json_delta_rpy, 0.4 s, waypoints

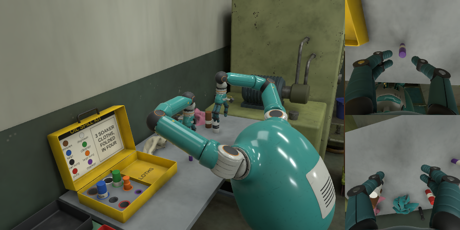R 417 -259 1033, 0 0 -100, 0 100 0, 79, tips 0 -49 146, 12 47 147, -12 47 147. L 454 -5 976, 0 0 -100, 17 -98 0, 40, tips 0 28 145, 12 -29 146, -12 -29 146. Base. Camera -382 1005 1643, 64 -68 -37, -74 -67 -6

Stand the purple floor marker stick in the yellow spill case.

{"right": {"grip": 0.64, "thumb": {"thumb_x": 0.0, "thumb_y": -0.8, "thumb_z": -0.1}, "index": {"index_x": 0.0, "index_y": 1.0, "index_z": 0.0}, "middle": {"middle_x": 0.0, "middle_y": 1.0, "middle_z": 0.0}}, "left": {"position": {"x": -0.5, "y": -4.0, "z": -44.3}, "rotation": {"roll": 0.0, "pitch": 0.0, "yaw": -0.1}, "grip": 0.30, "thumb": {"thumb_x": 0.0, "thumb_y": -1.2, "thumb_z": -0.4}, "index": {"index_x": 0.0, "index_y": 2.6, "index_z": 0.9}, "middle": {"middle_x": 0.0, "middle_y": 2.8, "middle_z": 0.9}}}
